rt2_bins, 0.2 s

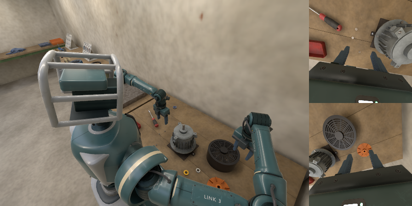R 476 -361 253, 0 1 -100, -16 -99 -1, 50. L 407 114 180, 1 -1 -100, 1 -100 1, 64. Base. Camera -29 -423 869, 46 64 -61, 76 -64 -10

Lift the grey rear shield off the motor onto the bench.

0 128 128 128 128 128 128 140 134 104 166 128 127 126 106 128 128 128
